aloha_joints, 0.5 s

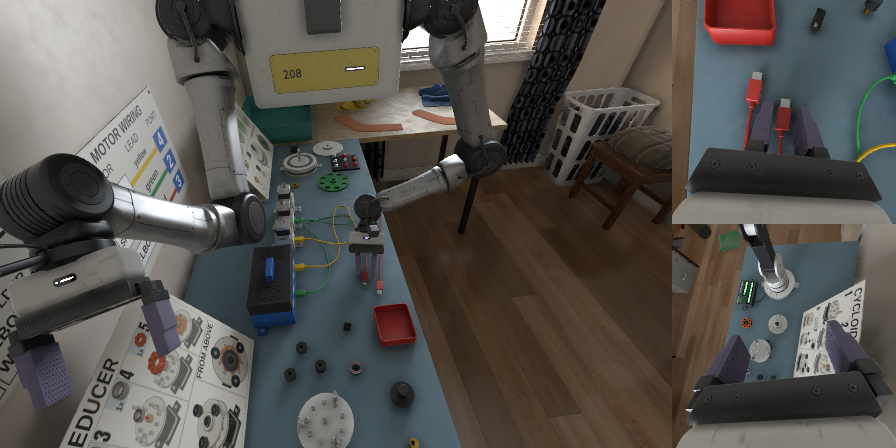R joints 30 -5 15 112 16 -99 158, 592 -253 1187, 70 28 -66, 30 -95 -9, 94. L joints -1 30 -86 101 -55 -67 -84, 188 66 803, 77 -16 -61, -21 -98 0, 28. Torso joints 525. Base. Camera 758 -35 1480, -75 4 -66, 10 99 -5
[-0.021, 0.516, -1.502, 1.763, -0.961, -1.161, -1.473, 0.30, 0.522, -0.086, 0.268, 1.961, 0.271, -1.730, 2.752, 1.00, 0.525, 0.000, 0.000, 0.000]

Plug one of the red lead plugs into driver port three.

[-0.022, 0.516, -1.502, 1.764, -0.963, -1.162, -1.473, 0.00, 0.522, -0.086, 0.268, 1.961, 0.272, -1.730, 2.752, 1.00, 0.525, 0.000, 0.000, 0.000]
